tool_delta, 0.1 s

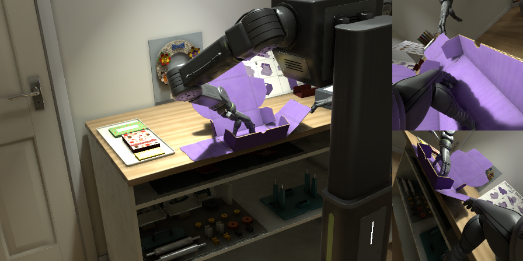R 460 698 1641, -12 99 9, -81 -15 56, 81, tips 12 -31 89, 18 110 89, 3 110 91, -11 111 88, -26 105 70. L 132 741 1627, 1 100 1, -89 1 -46, 79, tips 13 7 104, 18 -85 105, 3 -84 106, -10 -87 102, -24 -85 87. Base. Camera 1597, -3 40 92, 100 7 0

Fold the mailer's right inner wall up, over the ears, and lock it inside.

R500501500500500500500t500501501i500500500m500500500r500500500l500501499 L498500458499502490501t501517491i500484492m500484493r500485492l499486490 B500500500
